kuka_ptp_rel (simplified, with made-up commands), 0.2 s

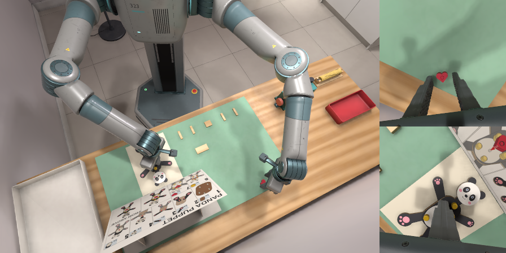R joints 97 3 -118 73 -74 66 -6, 660 39 45, 1 -1 -100, 95 -31 1, 0. L joints 96 43 -124 53 -67 70 -113, 727 513 49, 0 0 -100, -89 46 0, 43. Torso joints 679. Base. Camera 893 181 1005, -39 0 -92, -4 100 1

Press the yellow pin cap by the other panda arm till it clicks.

R: PTP_REL {A1 1.61, A2 0.39, A3 0.79, A4 0.88, A5 0.83, A6 1.19, A7 0.13}
R: GRIP(0.2)
L: PTP_REL {A1 -0.90, A2 -0.28, A3 0.17, A4 -0.67, A5 0.06, A6 -0.56, A7 -0.31}
